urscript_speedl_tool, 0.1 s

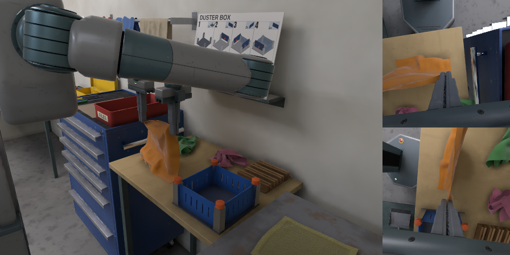R -60 375 949, 0 100 -1, 74 0 67, 2. L -201 381 1108, 0 100 0, -67 0 75, 2. Base. Camera 1428, 0 36 93, 100 -1 0

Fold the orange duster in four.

speedl(in_tool([0.004, 0.075, 0.046, 0.00, 0.00, 0.00]), a=5) # right
rq_move(248) # right
speedl(in_tool([-0.075, 0.000, 0.045, 0.00, 0.00, 0.00]), a=5) # left
rq_move(254) # left
set_base([0.000, 0.000, 0.00])
